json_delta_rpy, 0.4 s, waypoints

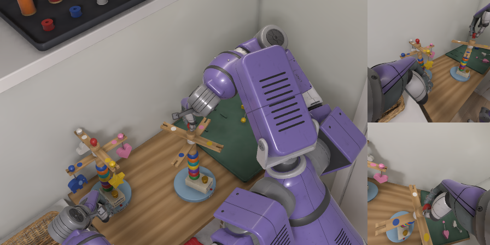R 419 -34 326, 0 0 -100, 82 -57 0, 14, tips 16 32 124, 24 62 125, 5 62 125, -11 42 56. L 422 323 267, -25 -43 -87, -87 50 0, 0, tips 21 -44 81, 18 -47 124, 6 -44 74, -10 -40 66. Base. Camera -219 680 1344, 47 -50 -72, -77 -63 -6

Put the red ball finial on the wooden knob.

{"right": {"position": {"x": -1.2, "y": 1.6, "z": -12.7}, "grip": 0.00, "thumb": {"thumb_x": 0.6, "thumb_y": 18.5, "thumb_z": -6.7}, "index": {"index_x": -2.0, "index_y": -10.6, "index_z": -3.6}, "middle": {"middle_x": 0.1, "middle_y": -8.4, "middle_z": -3.7}, "ring": {"ring_x": 0.0, "ring_y": 1.0, "ring_z": 0.0}}, "left": {"thumb": {"thumb_x": 0.0, "thumb_y": -0.1, "thumb_z": 0.1}, "index": {"index_x": -0.4, "index_y": -0.7, "index_z": -0.2}, "middle": {"middle_x": 0.0, "middle_y": 0.0, "middle_z": -0.1}, "ring": {"ring_x": 0.0, "ring_y": 0.0, "ring_z": -0.1}}, "base": {"forward": -0.1, "left": 0.0, "turn_left": 0.0}}
